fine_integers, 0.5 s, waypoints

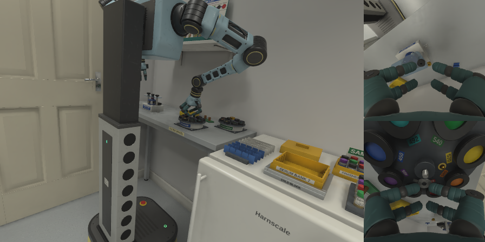R 300 -52 901, 13 33 -93, -93 37 0, 13, tips 18 -14 108, 19 14 108, -19 10 107, -19 -11 107. L 274 417 1049, 15 -9 -98, 50 86 -1, 24, tips 19 20 109, 19 -20 109, -19 -20 109, -19 20 109. Base. Camera -475 -759 1130, 69 68 -25, 71 -69 11
30048,-5220,90088,-15814,23442,2925,1251,1842,-1446,10845,1857,1425,10849,-1857,1029,10685,-1857,-1117,10659,27370,41736,104933,7735,28698,-755,2360,1869,1995,10897,1857,-1985,10926,-1857,-1976,10934,-1857,1977,10936,0,0,0

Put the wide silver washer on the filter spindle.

29611,-6344,92241,-15824,23435,2933,0,1839,-1184,10707,1857,1003,10613,-1857,1082,10669,-1857,-1106,10667,27375,41743,104923,7735,28696,-753,2368,1869,2030,10891,1857,-1991,10917,-1857,-1981,10924,-1857,2023,10926,-23,12,0
